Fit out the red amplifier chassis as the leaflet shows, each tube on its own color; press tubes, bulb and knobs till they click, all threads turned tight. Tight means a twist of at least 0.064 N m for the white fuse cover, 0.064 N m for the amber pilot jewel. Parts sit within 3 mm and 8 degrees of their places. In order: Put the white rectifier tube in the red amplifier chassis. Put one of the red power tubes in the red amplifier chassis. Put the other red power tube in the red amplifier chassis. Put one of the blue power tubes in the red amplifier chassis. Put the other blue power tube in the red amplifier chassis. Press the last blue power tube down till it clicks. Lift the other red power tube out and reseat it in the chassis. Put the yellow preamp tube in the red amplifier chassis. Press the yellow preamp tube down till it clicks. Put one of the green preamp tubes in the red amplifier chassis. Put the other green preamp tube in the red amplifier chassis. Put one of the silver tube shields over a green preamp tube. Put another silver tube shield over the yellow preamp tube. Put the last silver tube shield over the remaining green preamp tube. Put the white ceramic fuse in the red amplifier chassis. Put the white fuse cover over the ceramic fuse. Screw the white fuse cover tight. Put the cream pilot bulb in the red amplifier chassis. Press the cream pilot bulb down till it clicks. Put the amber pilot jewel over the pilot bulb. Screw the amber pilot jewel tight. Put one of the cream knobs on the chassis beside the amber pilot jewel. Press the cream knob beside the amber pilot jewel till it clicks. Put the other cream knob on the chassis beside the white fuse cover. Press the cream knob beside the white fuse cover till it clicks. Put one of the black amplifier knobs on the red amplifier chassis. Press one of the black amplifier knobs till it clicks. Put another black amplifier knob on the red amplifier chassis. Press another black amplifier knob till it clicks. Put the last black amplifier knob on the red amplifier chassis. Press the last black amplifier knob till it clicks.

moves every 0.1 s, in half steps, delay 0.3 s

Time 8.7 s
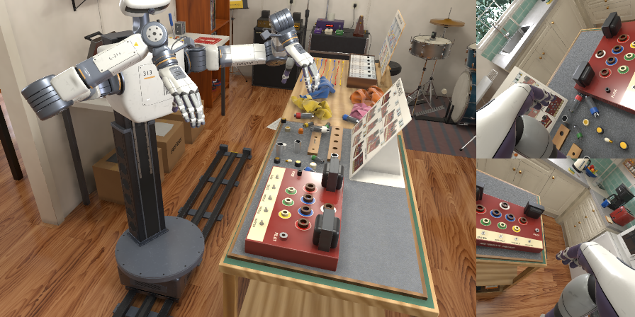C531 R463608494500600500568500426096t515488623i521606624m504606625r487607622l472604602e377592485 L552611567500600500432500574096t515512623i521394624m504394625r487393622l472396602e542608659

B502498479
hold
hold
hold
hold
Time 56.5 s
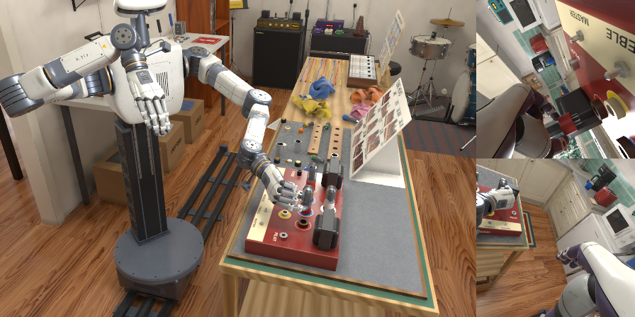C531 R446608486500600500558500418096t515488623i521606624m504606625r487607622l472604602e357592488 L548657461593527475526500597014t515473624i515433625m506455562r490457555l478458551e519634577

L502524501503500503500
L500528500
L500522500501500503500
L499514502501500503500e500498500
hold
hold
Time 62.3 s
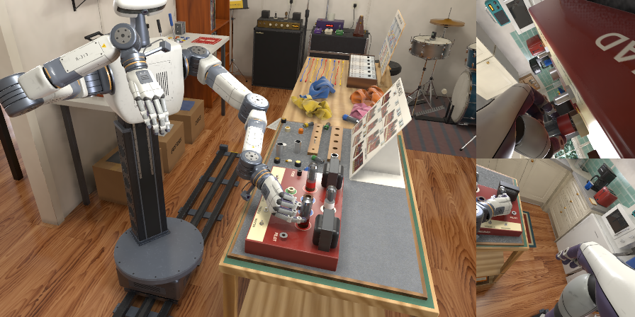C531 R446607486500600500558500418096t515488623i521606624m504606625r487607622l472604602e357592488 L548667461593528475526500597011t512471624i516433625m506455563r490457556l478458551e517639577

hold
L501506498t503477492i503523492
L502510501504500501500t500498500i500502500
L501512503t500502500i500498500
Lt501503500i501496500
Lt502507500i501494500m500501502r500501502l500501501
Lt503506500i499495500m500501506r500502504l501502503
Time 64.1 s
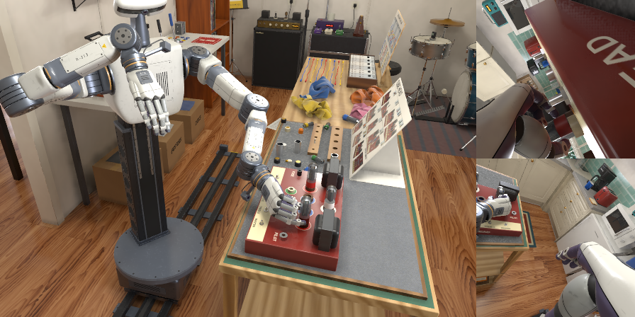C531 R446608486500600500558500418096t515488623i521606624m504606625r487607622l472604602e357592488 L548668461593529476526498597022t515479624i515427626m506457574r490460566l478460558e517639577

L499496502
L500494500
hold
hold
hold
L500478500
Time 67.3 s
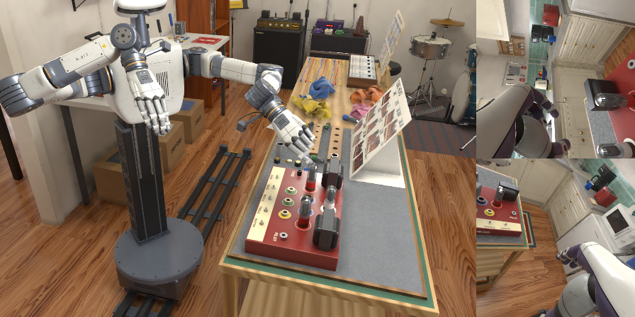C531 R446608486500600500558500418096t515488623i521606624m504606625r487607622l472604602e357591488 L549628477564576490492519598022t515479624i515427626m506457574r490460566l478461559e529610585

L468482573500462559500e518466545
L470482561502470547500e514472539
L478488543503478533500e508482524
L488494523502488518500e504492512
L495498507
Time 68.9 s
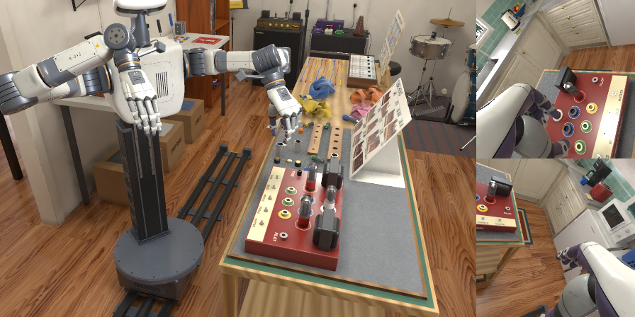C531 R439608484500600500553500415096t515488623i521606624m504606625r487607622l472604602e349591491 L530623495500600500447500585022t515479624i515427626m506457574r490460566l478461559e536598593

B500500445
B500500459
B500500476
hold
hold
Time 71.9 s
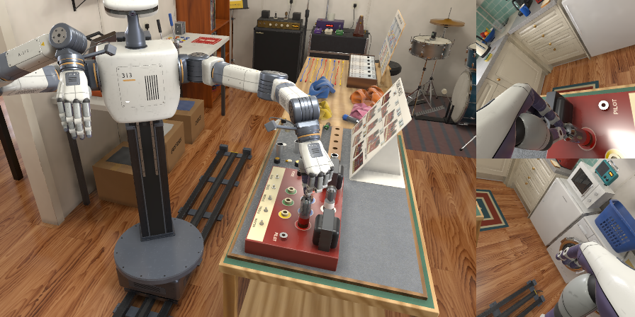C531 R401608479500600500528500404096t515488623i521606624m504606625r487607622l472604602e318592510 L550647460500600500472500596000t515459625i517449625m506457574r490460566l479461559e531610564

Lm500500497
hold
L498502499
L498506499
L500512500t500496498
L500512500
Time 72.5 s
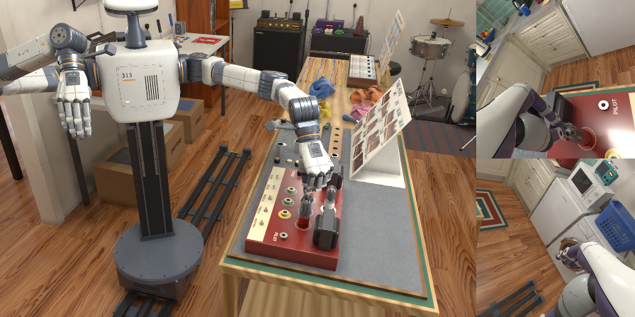C531 R401608479500600500528500404096t515488623i521606624m504606625r487607622l472604602e318592510 L550647460500600500472500596000t515460625i517449626m506457569r490459561l479460555e531610564

L500512500
L500512500t501493498i501507498
L502518501t502485495i502514494m500499499
L502522501t502479492i503519491m500499498r500499498l500499498
L502526501t501484495i499512495m500500497
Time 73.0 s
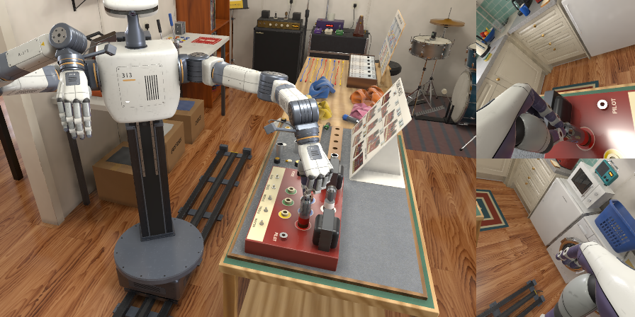C531 R401608479500600500528500404096t515488623i521606624m504606625r487607622l472604602e318592510 L549649460500600500472500596000t515461624i517450625m506457568r490459561l479460555e531611565

L503530499t503488497i497506497m500500498r500499498
L506534500t506491498i500504498
L508538501t506494499i500501499m500500502r500501501l500501502
L511542500504498501500t508478492i503517492m500500501r499500500l500500501
L511546500i503517492m500500499r500499499l500500499
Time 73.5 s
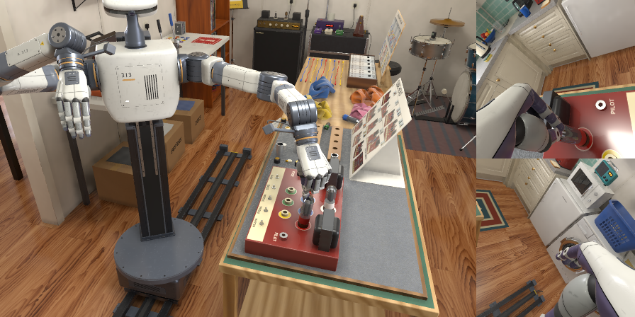C531 R401607480500600500528500404096t515488623i521606624m504606625r487607622l472604602e318592510 L548649460500600499472502596000t509459624i517453624m506456565r490458559l478459553e532612565

L511552500m500500497r500499498
L511554498t508485494i502513494r500499498l501499498
L511552498t508494499i501507497m500500498
L508536494t507508504i498490504m500500501r500501501l501500501
L501510498m500501505r500502504l500502504
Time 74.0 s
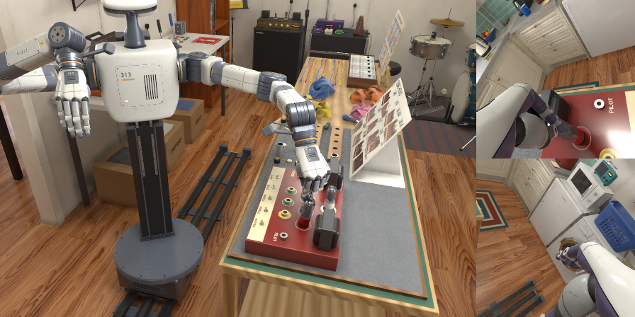C531 R400607480500600500528500404096t515488623i521606624m504606625r487607622l472604602e318592510 L548651461500600498471502596000t508449621i518459622m506456565r490458558l478459553e532613565

L495500502m500501507r500502506l500502505
Lm500501506r500501505l500501505
Lt508492498i501506498m500500499r500499499l500500499
L503504499t507500501i500498501r500500497l501499498
Lt506505502i499493502r500499498
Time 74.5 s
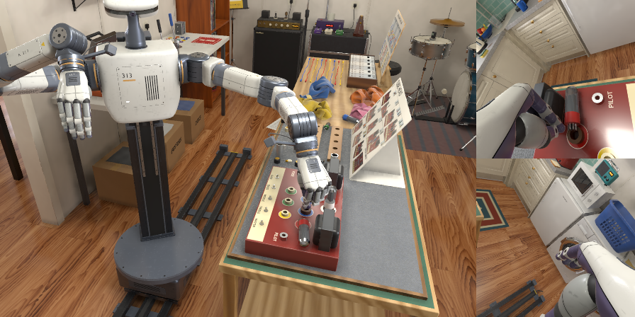C531 R401608479500600500528500404096t515488623i521606624m504606625r487607622l472604602e318592510 L549658460500600500471500596000t508453622i518455623m506456569r490459561l478460556e532616565

Li500492503m500500501r500500502l500500501
Lm500500503r500500503l500501503
Lm500500504r500501504l500501503
Lt505505501m500500503
Li500494502m500500502l500500501
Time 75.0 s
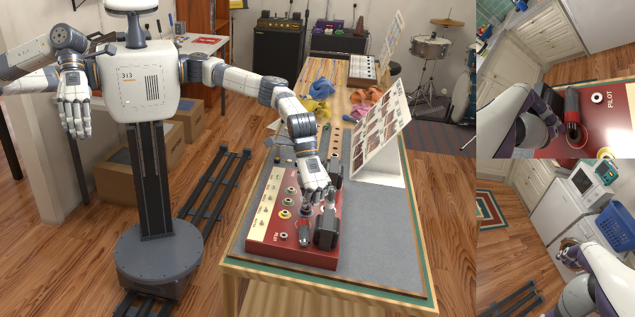C531 R401608479500600500528500404096t515488623i521606624m504606625r487607622l472604602e318592510 L549658460500600500471500596000t508453622i519455624m506456569r490459562l479460556e532616565

Lr500500501l500500501
Lt504503502i501495502m500500501
L500492500t504502501
L500482500t504503501m500500499r500500499l501500499
L500474500t503504501i500494502m500500499
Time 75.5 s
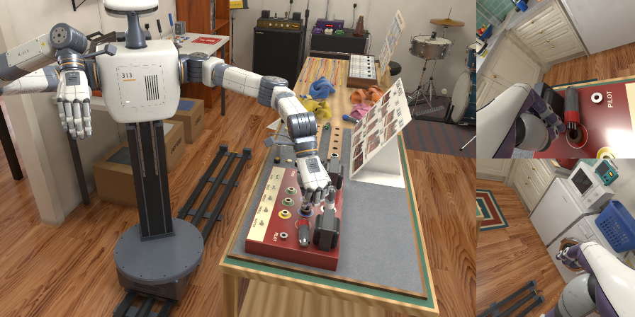C531 R401608479500600500528500404096t515488623i521606624m504606625r487607622l472604602e318592510 L549659460500600500471500596000t508454621i519455624m506456573r490460565l478461559e532616565

L500470500t503503501i501495502
L500470500
L500472500m500500499
L500472500r500500499
L501472498m500500499l500500499
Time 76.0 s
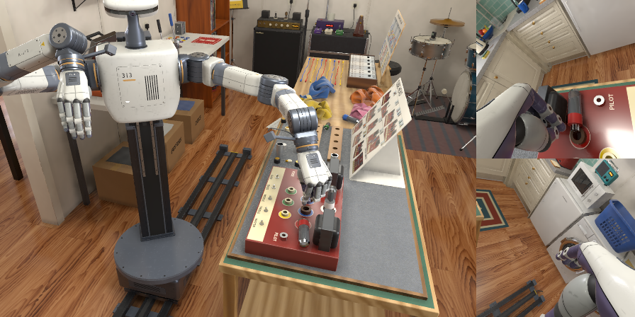C531 R401608479500600500528500404096t515488623i521606624m504606625r487607622l472604602e318592510 L549653460500600500471500596000t509454621i520454624m506456573r490460565l479461558e532613565

L500480500i501497501m500500499
Lm500500499r500500499
L500498500t502501500i501498501m500500498r500499498l500499499
Lm500500498l500499498
Lm500500498r500499498
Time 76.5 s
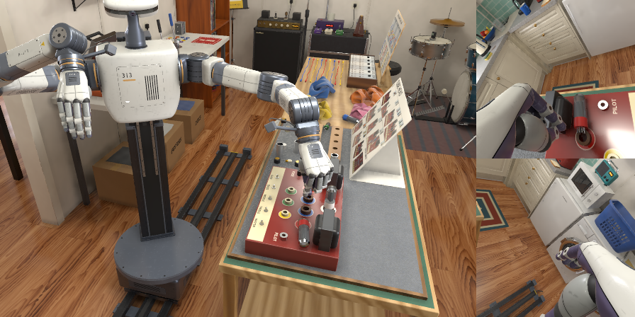C531 R401608479500600500528500404096t515488623i521606624m504606625r487607622l472604602e318592510 L549647460500600500471500596000t509454621i521454624m506456571r490460564l479461557e531611564

L499498497501502498500
L498490495500508494500m500500499
L497484490500514487500e494482492
L497482484500518481500e491482490
L496486482500522477500
L497492480501526475500l500500499
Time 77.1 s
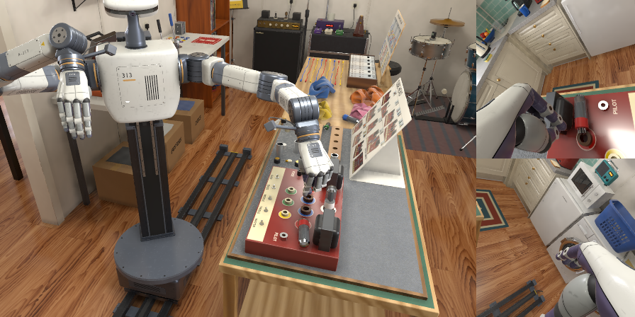C531 R402608479500600500528500404096t515488623i521606624m504606625r487607622l472604602e318592510 L549646460502600500473500596000t509454621i521454624m506456569r490459561l479460555e531611564

L497498480501526475500
L497504480501526475500
L497510480501526475500
L497516480499528474500
L497524480499528474500
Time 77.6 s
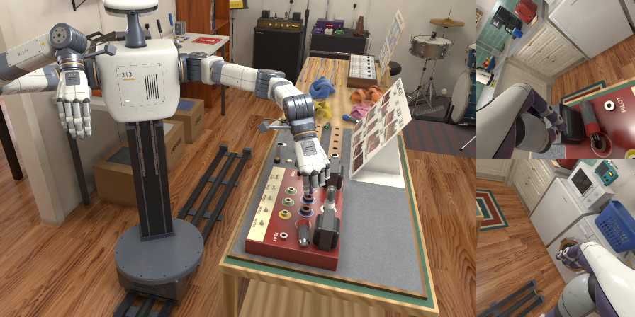C531 R401608479500600500528500404096t515488623i521606624m504606625r487607622l472604602e318591510 L549643455521598498493503600000t509454621i521454624m506456568r490459561l479460555e528608561

L496536482501526475500
L495548483500524477500
L498562487500518481500
L500570494500510489500t502501501
L501562496499504496500
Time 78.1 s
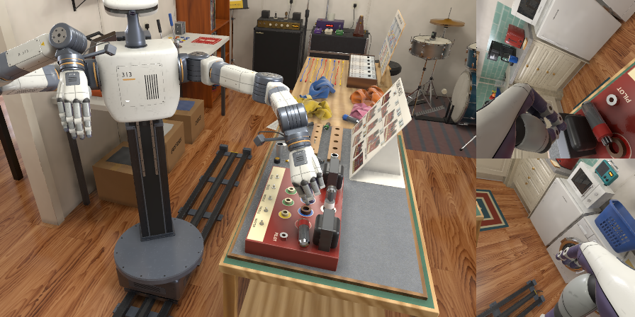C531 R401608479500600500528500404096t515488623i521606624m504606625r487607622l472604602e318591510 L549648450541591491517502598000t509454621i521454624m506456568r490459561l479460555e526611559

L500544500
L498522499t502502501i500497501
Lm500500501l500500501
Lr499500501
Lm500500501
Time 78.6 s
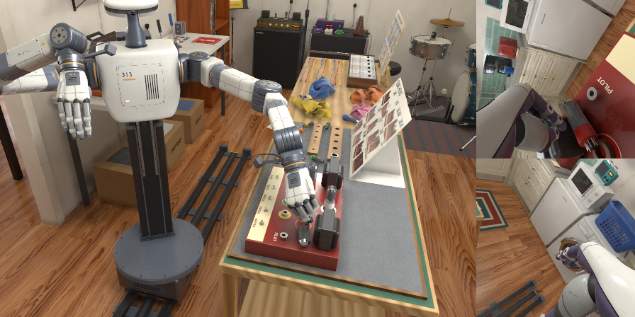C531 R402608479500600500528500404096t515488623i521606624m504606625r487607622l472604602e318591510 L549662448548587487526500597000t509453621i521454624m506456568r490459561l479460555e526618558

Lm500500501l501500501
hold
Lr500501501
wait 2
L500504500
L500508500
L500510500
L500510500
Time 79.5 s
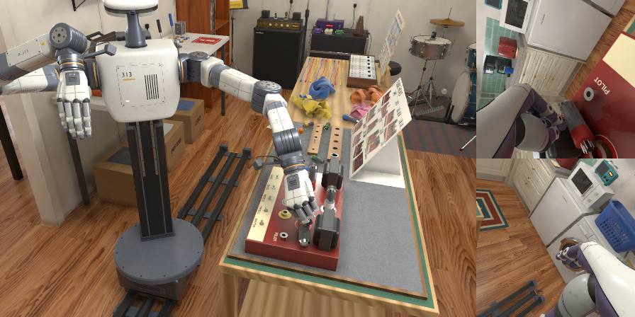C531 R401608479500600500528500404096t515488623i521606624m504606625r487607622l472604602e318591510 L549663448548587487526500597000t509454621i521453625m506456570r490460563l479460556e526619558

L500512500
L502500501
L502500501
hold
hold
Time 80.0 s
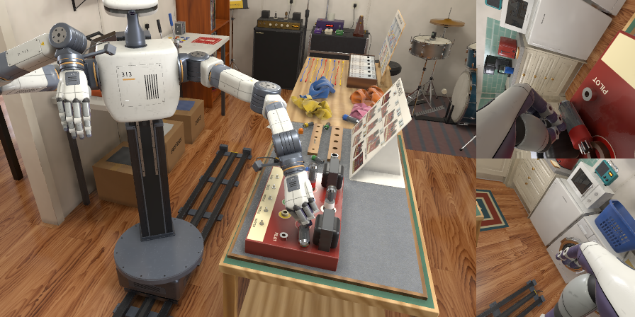C531 R401608479500600500528500404096t515488623i521606624m504606625r487607622l472604602e318591510 L549664448548587487526500597000t509454621i521453624m506456570r490460563l479460556e526619558

hold
hold
hold
hold
hold
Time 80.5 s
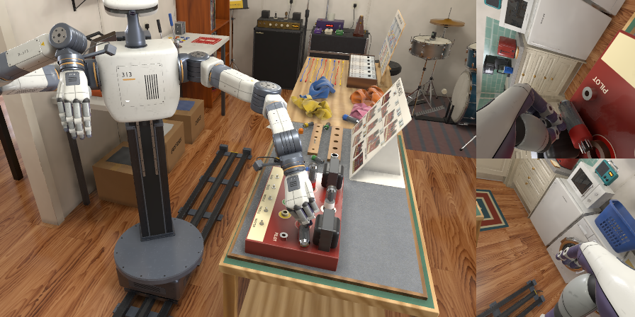C531 R401608479500600500528500404096t515488623i521606624m504606625r487607622l472604602e318591510 L549664448548587487526500597000t509454621i521453624m506456570r490460563l479460556e526619558

hold
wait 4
Li501497501
hold
hold
hold
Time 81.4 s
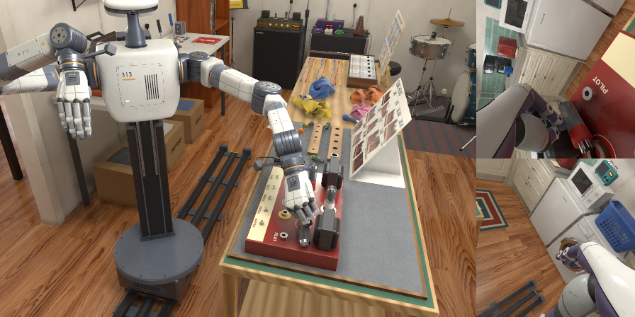C531 R401608479500600500528500404096t515488623i521606624m504606625r487607622l472604602e318591510 L549664448548587487526500597000t509454621i521453624m506456570r490460563l479460556e526619558

hold
Li500497501
hold
hold
hold
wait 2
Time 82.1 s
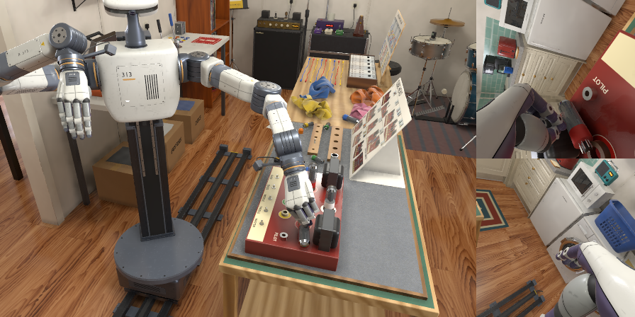C531 R401608479500600500528500404096t515488623i521606624m504606625r487607622l472604602e318591510 L549664448548587487526500597000t510454621i521453624m506456570r490460563l479460556e526619558

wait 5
Lt501502500
Li501497501
hold
Lt502501501i501498501m500500499r500499499
Lr500499498l500500499
Lm500500499
L500506500m500500499
L502508501
L501510503t502500500
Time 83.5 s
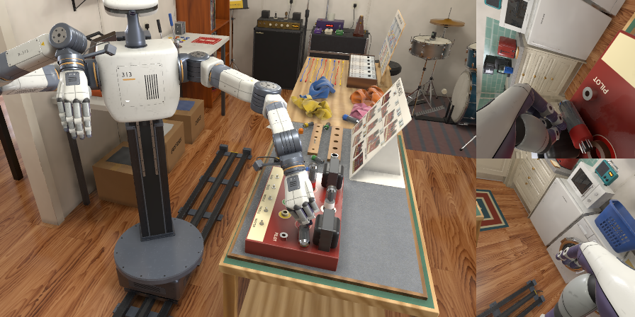C531 R401608479500600500528500404096t515488623i521606624m504606625r487607622l472604602e318591510 L549664448548587487526500597000t510455621i522453625m506456569r490459562l479460556e526619558

L500500500i500498500
hold
hold
Li500499501
hold
hold
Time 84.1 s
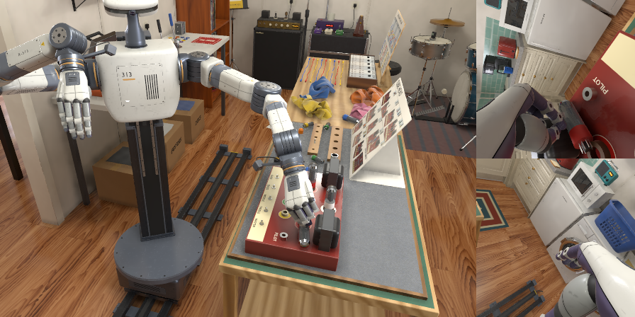C531 R402608479500600500528500404096t515488623i521606624m504606625r487607622l472604602e318591510 L549664448548587487526500597000t510454621i522452624m506456568r490459561l479460555e526619558

hold
hold
hold
hold
L496502501
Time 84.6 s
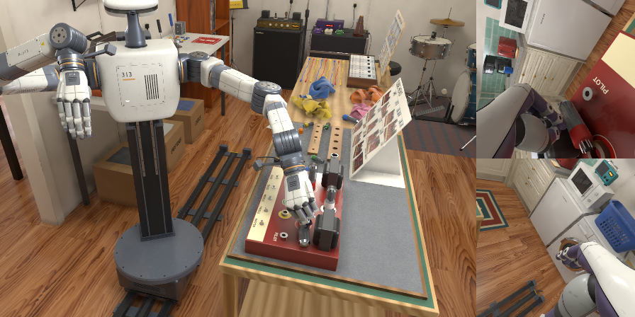C531 R401608479500600500528500404096t515488623i521606624m504606625r487607622l472604602e318591510 L549664448548587487526500597000t510454621i522452625m506456568r490459561l479460555e526619558

L491504501
L489504502
L490504503
L491504501
L491504501
L491502501
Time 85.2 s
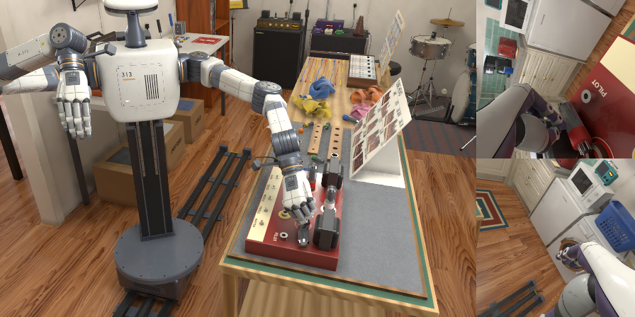C531 R401608479500600500528500404096t515488623i521606624m504606625r487607622l472604602e318591510 L547664448548587487526500597000t510454621i522452625m506456568r490459561l479460555e526619559

L491502501i499500500
L491502501
L489500500
L489500502
L491500501
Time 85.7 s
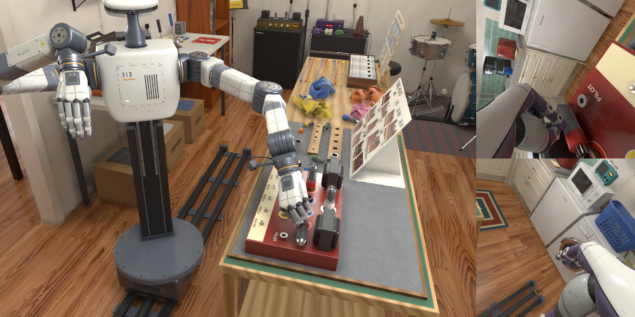C531 R401608479500600500528500404096t515488623i521606624m504606625r487607622l472604602e318591510 L545664449548587487526500597000t510454621i521452625m506456568r490459561l479460555e527619559

hold
L498500499
hold
Li501500500
L500498500
L500488500
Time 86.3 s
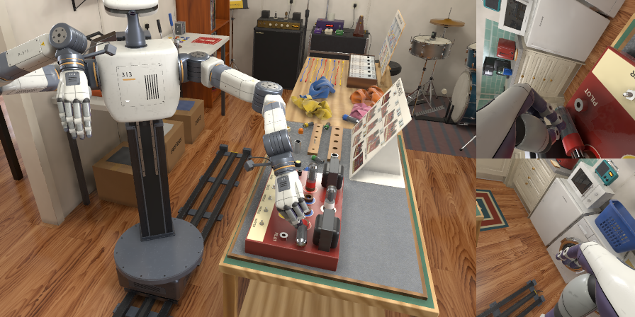C531 R401608479500600500528500404096t515488623i521606624m504606625r487607622l472604602e318591510 L543665449548587487526500597000t510455621i521452625m506456568r490459561l479460555e527620560

L500478500i500499500
L500470500
L500470500
L500468500
L500468500
L500470500
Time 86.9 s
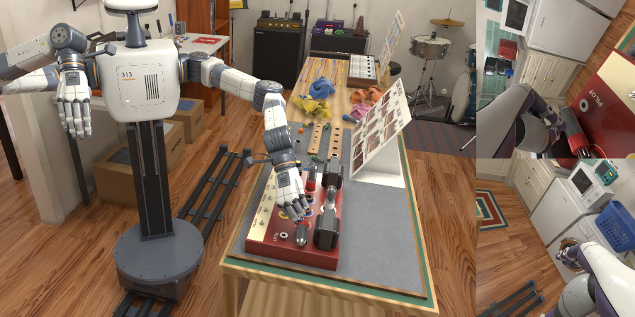C531 R401608479500600500528500404096t515488623i521606624m504606625r487607622l472604602e318591510 L543661449548587487526500597000t510455621i521454624m506456568r490459561l479460555e527618560

L500472500
L500480500
L500490500
hold
hold
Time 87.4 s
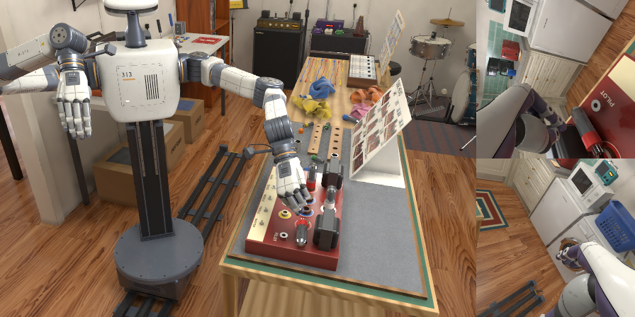C531 R401608479500600500528500404096t515488623i521606624m504606625r487607622l472604602e318591510 L543654449548587487526500597000t510455621i521454624m506456568r490459561l479460555e527615560

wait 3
Li501497501
hold
Lt502500500
Lt501500500
hold
hold
L504492508498492499500t501505501i500493502m500500501
L510484520496482501500t501517502i499482504m500500503r500500502l500500502
L520478545493474502500t501525501i499473503m500500505l500501504
L532478566490468503500t502521501i499474502m500500505r500500502
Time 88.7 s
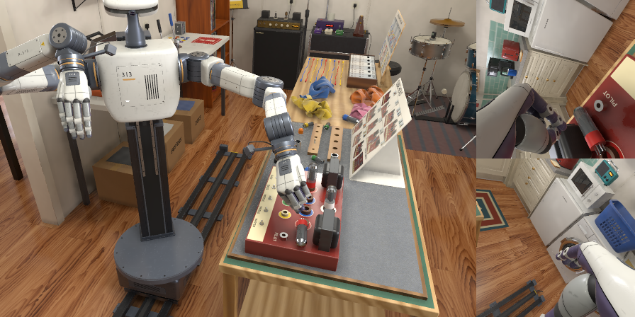C531 R401608479500600500528500404096t515488623i521606624m504606625r487607622l472604602e318591510 L543652449548587487526500597000t510455621i522454624m506456568r490459561l479460555e527615560

L540480584490464503500i498484499m500500503r500500502e550490575
L545482595490462503500t502504500i498495498r500500502
L547486600492464504500t502501500i498500498
L547488602492466504500t502500501i498501499r500501501
L547492602492466504500i498500500r500501501
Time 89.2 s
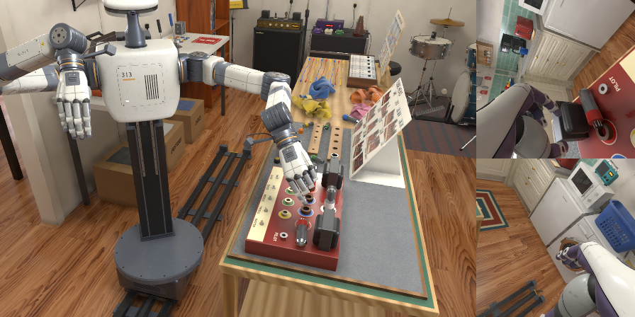C531 R401608479500600500528500404096t515488623i521606624m504606625r487607622l472604602e318592510 L548648462549587492503507600026t512481623i520425628m506456574r490459564l478461559e536613571

L547492602492466504500i498500500
L548494604492466504500t501499500
L548496604492468504500
L550498603493468502500t501499500i499501499e515492584
L549498602493468502500
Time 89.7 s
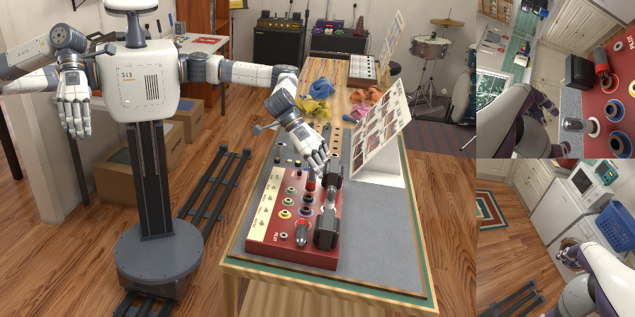C531 R401608479500600500528500404096t515488623i521606624m504606625r487607622l472604602e318592510 L560645487548588500473515595026t514482624i516425626m506456574r490460566l478461559e545613592

L548498604493470502500
L548500604492470504500
L549502602492470504500
L549502602492470504500
L549502602493470502500
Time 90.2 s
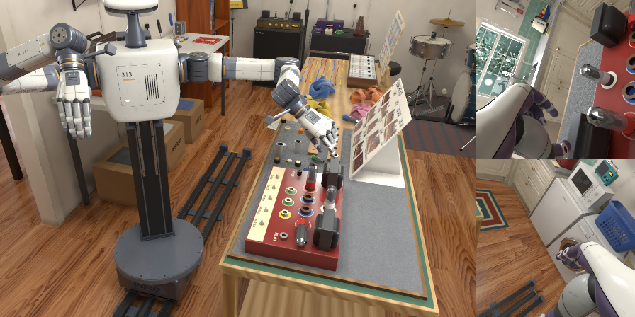C531 R401608479500600500528500404096t515488623i521606624m504606625r487607622l472604602e318591510 L572644514545589506448521583025t515481624i515426625m506456574r490460566l478461559e548612614

L549502602493470502500
L547504602495470502500
L548506604494470504500
L548506604492470504500
L550506605493470502500
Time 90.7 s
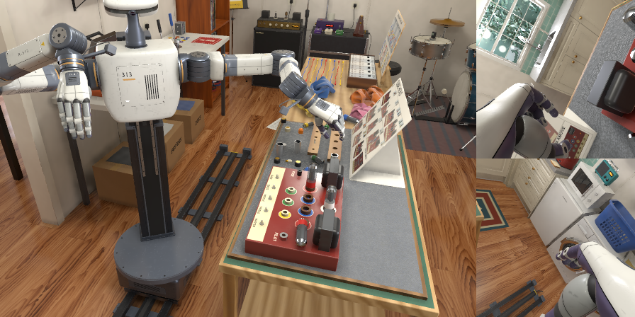C531 R401608479500600500528500404096t515488623i521606624m504606625r487607622l472604602e318591510 L586645543540591512426525563025t515481624i515426625m506456574r490460566l478461559e545610638

L550506605493470502500e475500563
L549508602493472502500e474502556
L549510602491470501500
L548512604493470502500
L548512604493470502500
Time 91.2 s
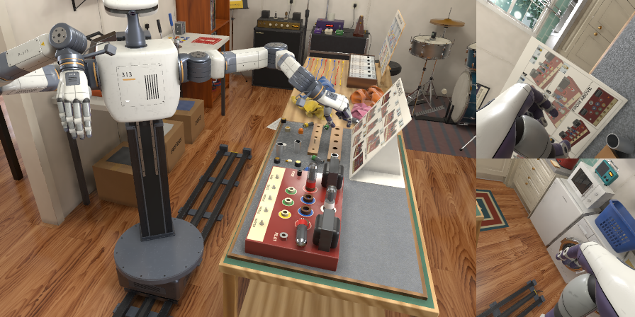C531 R401608479500600500528500404096t515488623i521606624m504606625r487607622l472604602e318591510 L597646567535592515413526543025t515481624i515426625m506456574r490460566l478461559e540609652

L549510602492470504500
L548514604492470504500
L547516602493470502500
L548518604493470502500
L550518605491470501500
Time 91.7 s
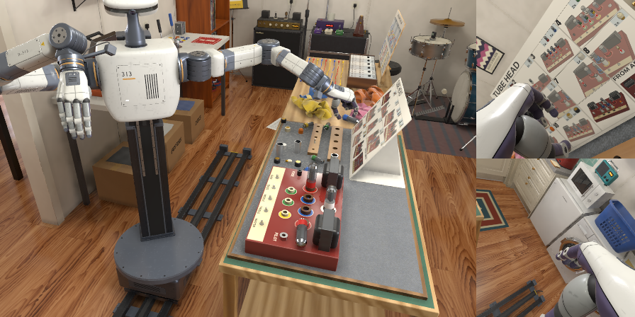C531 R401608479500600500528500404096t515488623i521606624m504606625r487607622l472604602e317591510 L610649595528595517404526514025t515481624i515426625m506456574r490460566l478461559e532608665

L549520602491468501500e488508515
L547522602493468502500e492512510
L547526600493468502500
L549528602491468501500
L545532599491468501500
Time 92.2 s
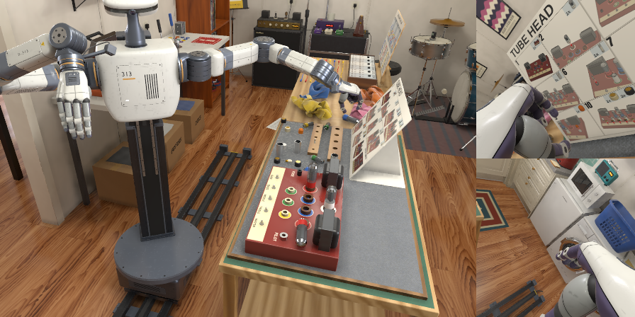C531 R401608479500600500528500404096t515488623i521606624m504606625r487607622l472604602e317591510 L621653619522596517404524489025t515481624i515426625m506456574r490460566l478461559e529608670

L545536599490466503500
L545544595490464503500
L544552590492464504500
L536560577493466502500
L528562559493470502500
